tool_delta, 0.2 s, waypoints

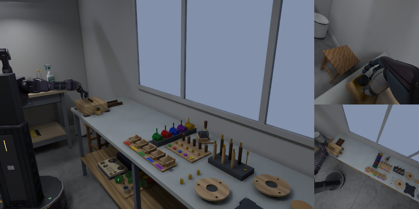R -769 661 2257, 0 100 0, 54 0 84, 16, tips 2 19 104, 22 58 105, 6 37 59, -8 35 52, -18 34 47. Base. Camera 732, -1 31 95, 100 2 0

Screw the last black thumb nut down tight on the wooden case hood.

R500500500500500500487t496511499i504491499m500500500r500500499l500500500 B500500500
